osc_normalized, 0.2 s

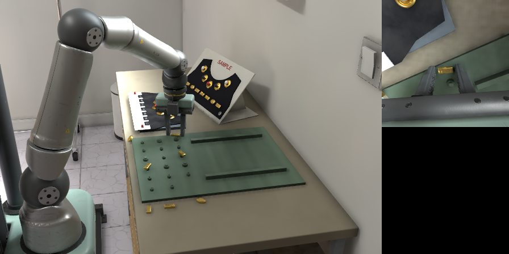R 405 265 23, 0 0 -100, 94 -35 0, 34. Camera 213 -959 671, 17 87 -45, 98 -19 0

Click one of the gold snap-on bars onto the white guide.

[0.000, -0.001, -0.002, 0.000, 0.000, 0.000, 1.00]
